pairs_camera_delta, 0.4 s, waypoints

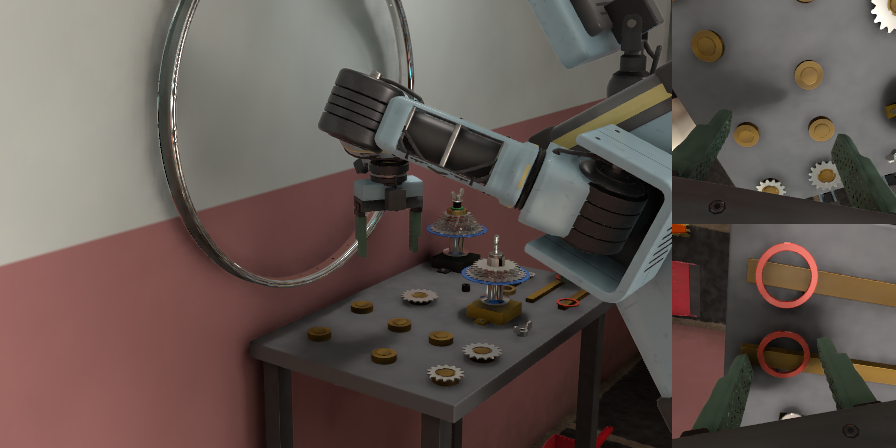R 482 99 1886, 1 96 27, -27 26 -93, 55. L 91 41 1581, 1 96 27, 96 -9 28, 85. Base. Camera 620, -1 -97 -26

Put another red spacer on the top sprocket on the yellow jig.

R: position x=+0 y=+4 z=+1 rotation rx=+0.0 ry=+0.0 rz=+0.0 grip=-24 | L: position x=+28 y=+29 z=+76 rotation rx=+0.1 ry=-5.9 rz=-1.6 | base forward=+0 left=+0 turn_left=+0.0
